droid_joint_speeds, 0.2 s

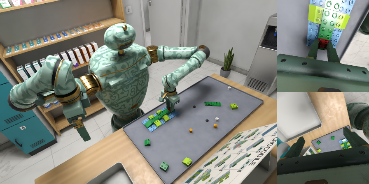R joints 159 60 -109 95 -130 159 -105, 440 -365 1152, -1 -1 -100, -96 29 0, 110. L joints 110 37 -102 131 -122 97 -30, 386 121 842, 0 0 -100, -100 8 0, 25. Torso joints 202. Base. Camera 855 -390 1542, -66 42 -62, 61 78 -13

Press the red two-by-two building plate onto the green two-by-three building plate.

[0.00, 0.00, 0.00, 0.00, 0.00, 0.00, 0.00, 0.00, -0.03, -0.01, -0.02, -0.01, -0.05, -0.02, 0.04, 1.00, 0.000, 0.000, 0.000, 0.00]
